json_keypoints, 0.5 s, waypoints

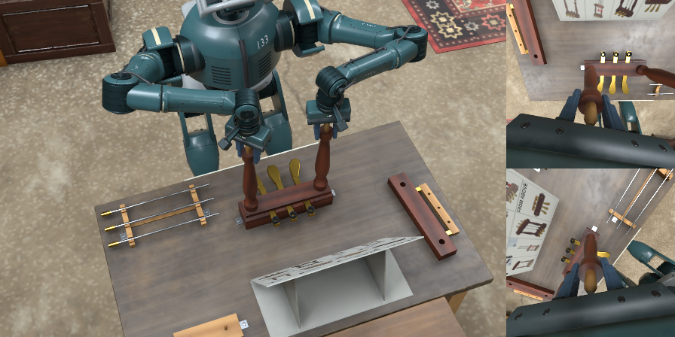R 385 -67 318, 0 0 -100, -73 -69 0, 37. L 384 153 317, 0 0 -100, -23 -97 0, 37. Base. Camera 1405 -355 1750, -56 16 -82, 31 95 -2
{"right": {"points": [385.5, -67.1, 438.5, 406.0, -47.6, 318.4, 364.4, -86.9, 318.6]}, "left": {"points": [383.9, 152.4, 437.5, 377.4, 124.7, 317.4, 390.5, 180.4, 317.5]}, "base": [0.0, 0.0, 0.000]}

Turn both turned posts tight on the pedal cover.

{"right": {"points": [386.3, -66.4, 438.1, 420.4, -62.9, 318.0, 351.4, -69.8, 318.2]}, "left": {"points": [384.5, 152.9, 437.5, 357.7, 130.9, 317.5, 411.7, 175.2, 317.6]}}
